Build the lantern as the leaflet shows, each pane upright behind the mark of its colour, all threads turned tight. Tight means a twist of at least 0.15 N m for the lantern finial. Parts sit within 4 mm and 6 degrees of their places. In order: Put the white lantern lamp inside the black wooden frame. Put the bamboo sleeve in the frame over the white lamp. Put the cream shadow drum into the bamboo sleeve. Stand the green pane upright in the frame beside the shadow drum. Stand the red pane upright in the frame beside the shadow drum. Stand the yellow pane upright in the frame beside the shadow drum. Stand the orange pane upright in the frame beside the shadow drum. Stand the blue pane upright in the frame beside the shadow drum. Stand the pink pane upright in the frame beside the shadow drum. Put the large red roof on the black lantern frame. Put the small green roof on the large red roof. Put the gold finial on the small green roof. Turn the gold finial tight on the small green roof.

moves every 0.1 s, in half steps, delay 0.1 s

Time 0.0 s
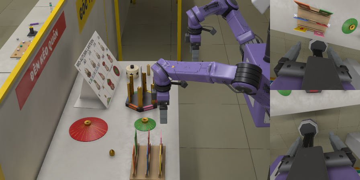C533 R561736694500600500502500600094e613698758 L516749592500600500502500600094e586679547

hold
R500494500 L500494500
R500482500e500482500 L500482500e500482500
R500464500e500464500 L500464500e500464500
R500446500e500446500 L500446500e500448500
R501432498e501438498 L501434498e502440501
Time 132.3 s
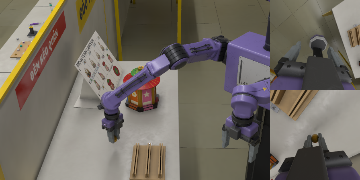C533 R463790615499600500432499426025e533688618 L575729508500600500431500573094e656659525

R555404646500550497500e534394531
R554408648500554497500e534406535
R555410649501556498500e532416537
R554412651501558498500e531424538
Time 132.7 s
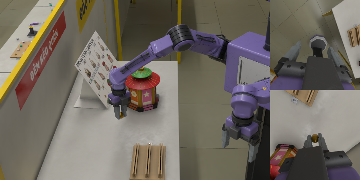C533 R471775639499600499414499449025e539672624 L575729508500600500431500573094e656659525

R556412652501558498500e530432540
R556414652501558498500e528442543
R556416652501558498500e524448545
R557418653501556498500e520456547
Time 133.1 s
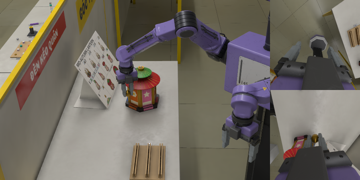C533 R480761663499600500402499479025e543661631 L575729508500600500431500573094e656659525

R556420655501552498500e513460550
R556426652501546498500e506468552
R552434647501540498500e502474554
R549450632501532498500e496482552
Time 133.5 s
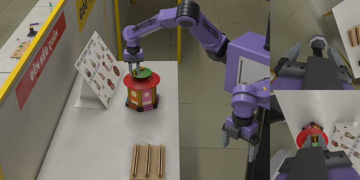C533 R489748688499600499400499506025e545655639 L575729508500600500431500573094e656659525

R542466614501524498500e491488548
R531490586501516498500
R520512557
R510524530
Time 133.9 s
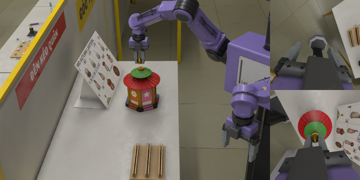C533 R494745704500600499401500517025e544653647 L575729508500600500431500573094e656659525

R503526512
hold
hold
hold
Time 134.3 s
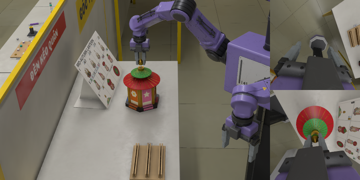C533 R495749705500600500401500517025e542654648 L575729508500600500431500573094e656659525

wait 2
R500502500
R502504501502500501500
R502506501
R502508501
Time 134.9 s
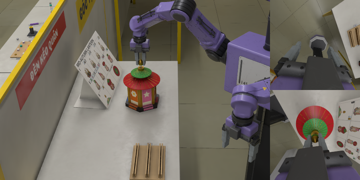C533 R495749705500600500401500517025e542654648 L575729508500600500431500573094e656659525

R500508500
R500510500
R500510500
R502512501
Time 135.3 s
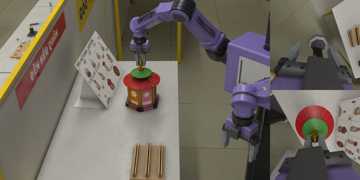C533 R495751705500600501401500517025e541655648 L575729508500600500431500573094e656659525

R502512501
R502512501
R500508500
R500500500
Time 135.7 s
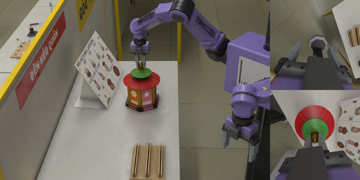C533 R495752705500600501401500517025e541655649 L575729508500600500431500573094e656659525

hold
hold
hold
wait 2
R502502501501548498490
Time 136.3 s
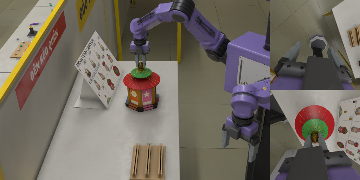C533 R495752705500600501401500517025e541655649 L575729508500600500431500573094e656659525

R502502501501596498500e484520475
R503504500501634498500
R501504498500648500500e478530469
R501504498500652500500
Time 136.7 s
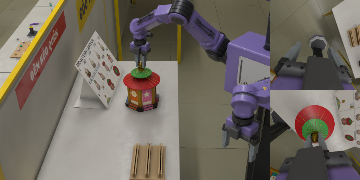C533 R495752705500600501422500562024e538658645 L575729508500600500431500573094e656659525

R501504498500652500500e480530473
R501504498500652500500
R500504500500652500500e483528480
R500504500500652500500
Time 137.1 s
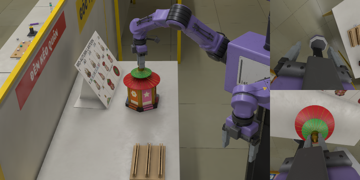C533 R495752705501600500495500600024e536662641 L575729508500600500431500573094e656659525

R500504500500654500500e486524485
R500504500500654500500
R500504500500654500500e488522486
R500504500500652500500
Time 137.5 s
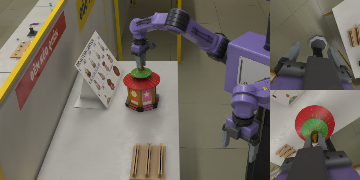C533 R495752705501600500572500569024e534665639 L575729508500600500431500573094e656659525

R500504500500652500500e490520487
R500504500500652500500
R499504502500654500500e491518488
R499504502500654500500
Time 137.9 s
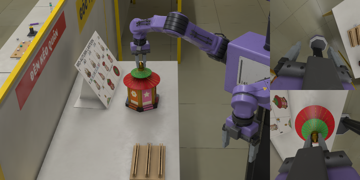C533 R495752705500600499600500502024e533667637 L575729508500600500431500573094e656659525

R499504502500652500500e493516490
R499504502500652500500
R500504503500644500500e494514491
R502504501500606500500
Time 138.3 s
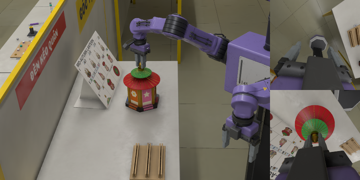C533 R495752705500600499559500419024e532669636 L575729508500600500431500573094e656659525

R502504501500560500500
hold
hold
hold
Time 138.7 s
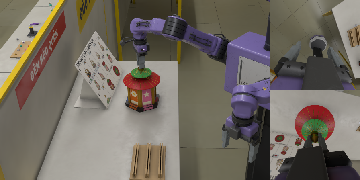C533 R495752705499600500526500404024e532670635 L575729508500600500431500573094e656659525

hold
R500500500
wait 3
R500502500500454500514
R502504501500406500500e501496506
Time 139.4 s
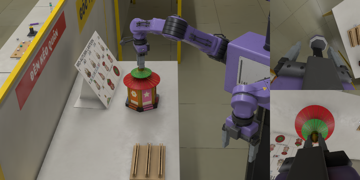C533 R495752705499600500526500404024e532670635 L575729508500600500431500573094e656659525

R502502501500368500500
R502500501500354500500e504492505
R502498501500350500500
R503496500500350500500e505490504
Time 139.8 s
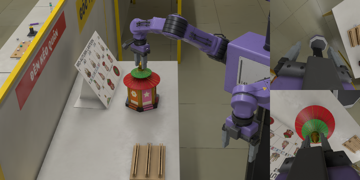C533 R495753705500600499576500435038e533669636 L575729508500600500431500573094e656659525

R501496498502350501500
R500498500502350501500e506488505
R500500500502350501500
R500500500500350500500e507486510
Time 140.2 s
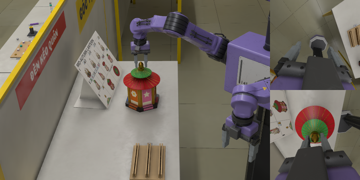C533 R495752705500600500597500524038e534666638 L575729508500600500431500573094e656659525

R500500500501350498500
R500500500501350498500e508484513
R500500500500350500500
R502500501500352500500e510480517
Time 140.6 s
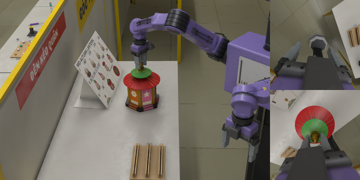C533 R495752705500600500547500589038e535663640 L575729508500600500431500573094e656659525

R502500501500352500500
R502500501500350500500e511482518
R500500500500350500500
R500500500500350500500e515478524
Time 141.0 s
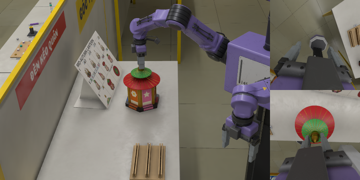C533 R495752705500600500465500594038e537660644 L575729508500600500431500573094e656659525

R500498500500350500500
R500498500500350500500e518474529
R500498500500350500500
R500500500500352500500e521474536
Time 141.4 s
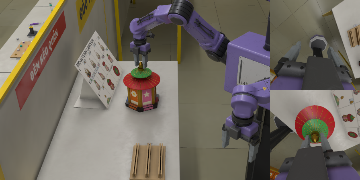C533 R495752705500600500407500536038e540655649 L575729508500600500431500573094e656659525

R500500500500350500500
R500500500500366500500e522476537
R500500500500444500500
R501500498500536500462e492508484
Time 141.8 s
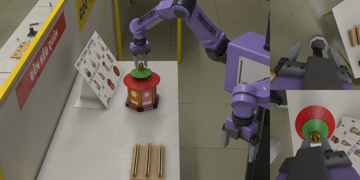C533 R495752705500600500409500458038e544651655 L575729508500600500431500573094e656659525

R501500498500608500500
R500500500500638500500e478528456
R500502500500648500500
R500502500502648501500
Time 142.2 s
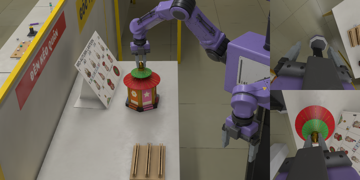C533 R495752705500600500400500499024e541654651 L575729508500600500431500573094e656659525

R500504500502650501500e479530464
R500504500500650500500
R500504500500650500500e480530467
R500504500500650500500
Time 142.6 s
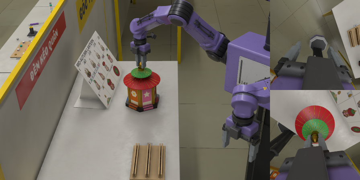C533 R495752705500600500441500580024e538659644 L575729508500600500431500573094e656659525

R500504500500650500500e483528472
R500504500501650498500
R500504500501650498500
R500504500501650498500e489522482
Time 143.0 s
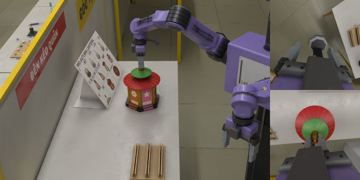C533 R495752705500600500521500598024e535663640 L575729508500600500431500573094e656659525

R499504502500650500500
R499504502500650500500e488524483
R499504502501650498500
R499504502501650498500e489522484
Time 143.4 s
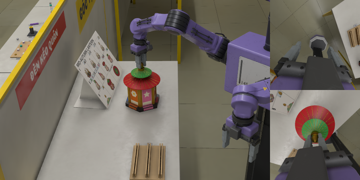C533 R495752705500600500587500550024e534666638 L575729508500600500431500573094e656659525

R499504502500650500500
R499504502500650500500e491518488
R500504500500650500500
R502504501500650500500e492516491
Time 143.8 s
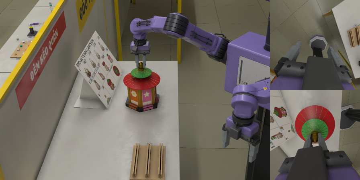C533 R495752705500600500595500468024e533669636 L575729508500600500431500573094e656659525

R502504501500650500500
R502504501498642499500e492514494
R502504501498602499500
R502504501498558499500
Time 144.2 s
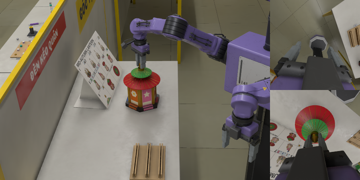C533 R495752705500600500541500409024e532670635 L575729508500600500431500573094e656659525

hold
hold
hold
hold
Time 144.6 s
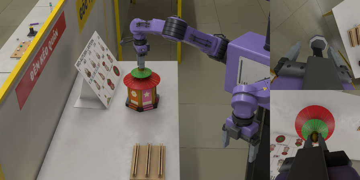C533 R495752705500600500525500403024e532671635 L575729508500600500431500573094e656659525

R500500500500500500500
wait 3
R500502500500452500514
R502504501500404500500e501496506
R502504501498366499500
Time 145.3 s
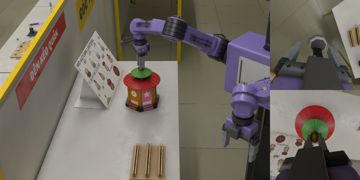C533 R495753705500600500536500407038e532670635 L575729508500600500431500573094e656659525

R502500501498354499500e502492507
R500498500500352500500
R500498500500350500500e505490504
R501498498500350500500
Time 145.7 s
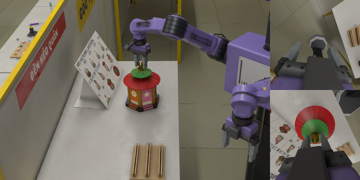C533 R495753705500600500592500462038e533668636 L575729508500600500431500573094e656659525

R501498498500350500500e505488506
R500498500500350500500
R500500500500350500500e507486510
R500500500500350500500
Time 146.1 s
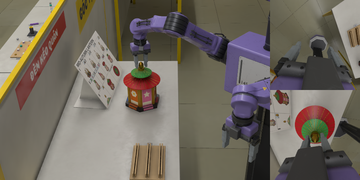C533 R495753705500600500590500544038e534666638 L575729508500600500431500573094e656659525

R500500500500350500500e508486513
R500500500500350500500
R500500500500350500500e508484513
R500500500500350500500
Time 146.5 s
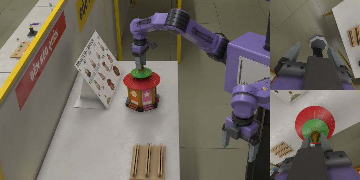C533 R495753705500600500527500596038e535663640 L575729508500600500431500573094e656659525

R502500501500350500500e511480518
R500500500500350500500
R500500500500350500500e514478521
R500498500500350500500
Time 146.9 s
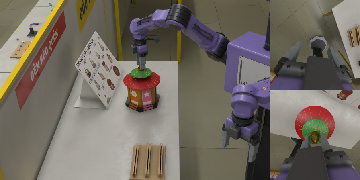C533 R495753705500600500446500584038e537659644 L575729508500600500431500573094e656659525

R500498500500352500500e518476526
R500500500500352500500
R500500500500352500500e520474533
R500500500500350500500
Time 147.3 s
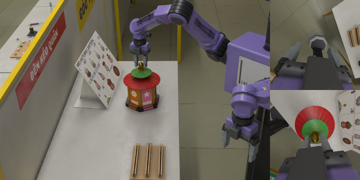C533 R495753705500600500401500516038e540655649 L575729508500600500431500573094e656659525

R500500500500364500500e519476534
R500500500499444502500
R500500500500536500462e494508485
R501500498500608500500
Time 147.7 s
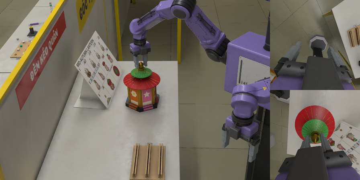C533 R495753705500600500410500457037e542653653 L575729508500600500431500573094e656659525

R501500498500638500500e478528456
R501500498500648500500
R500502500500650500500
R500502500501650498500e480530467
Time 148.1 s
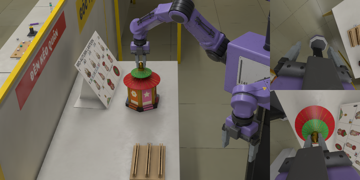C533 R495753705500600500405500530024e539657647 L575729508500600500431500573094e656659525

R500504500501650498500
R500504500501648498500e480530470
R500504500500650500500
R500504500500650500500e484526475
